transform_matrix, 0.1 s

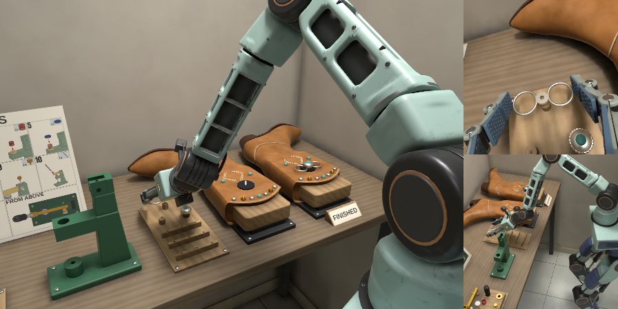R 670 -91 855, 76 -23 -61, -30 -96 0, 88. Base. Camera -23 380 1345, 63 -65 -42, -72 -69 0
matrix: 0.584 -0.296 0.756 0.670 -0.183 -0.955 -0.232 -0.091 0.791 -0.003 -0.612 0.855; gripper: 0.088
base: 0.000 0.000 0.000

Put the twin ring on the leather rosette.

matrix: 0.584 -0.297 0.755 0.666 -0.184 -0.955 -0.233 -0.094 0.790 -0.003 -0.613 0.895; gripper: 0.078
